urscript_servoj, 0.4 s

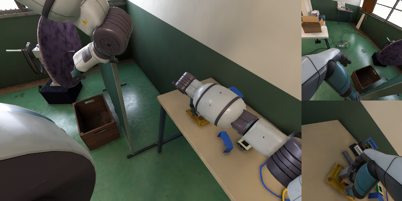R joints 73 4 -82 75 26 -105 89, 716 107 53, -11 -22 -97, 88 -48 1, 51, tips 22 20 153, 30 92 154, 6 92 154. L joints -1 140 -3 142 -93 78 39, 402 496 375, 53 39 -75, 76 -61 23, 119, tips 21 13 152, 30 -130 154, 6 -130 154. Torso joints 553. Base. Camera 116 45 685, 58 39 -72, 56 -83 0
servoj([1.2784, 0.0692, -1.4315, 1.3120, 0.4541, -1.8365, 1.5566]) # right
rq_move(145) # right
set_thumb([0.022, 0.020, 0.153]) # right
set_index([0.030, 0.092, 0.154]) # right
set_middle([0.006, 0.092, 0.154]) # right
servoj([-0.0087, 2.4512, -0.0610, 2.4830, -1.6257, 1.3666, 0.6768]) # left
rq_move(0) # left
set_thumb([0.021, 0.013, 0.152]) # left
set_index([0.030, -0.130, 0.154]) # left
set_middle([0.006, -0.130, 0.154]) # left
set_torso([0.553])
set_base([0.000, 0.000, 0.0000])

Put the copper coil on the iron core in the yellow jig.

servoj([1.2709, 0.0672, -1.4339, 1.3032, 0.4475, -1.8271, 1.5580]) # right
rq_move(177) # right
set_thumb([0.024, 0.056, 0.144]) # right
set_index([0.029, 0.067, 0.148]) # right
set_middle([0.007, 0.077, 0.150]) # right
servoj([-0.0095, 2.4511, -0.0608, 2.4828, -1.6259, 1.3665, 0.6770]) # left
set_base([0.000, 0.000, -0.0001])
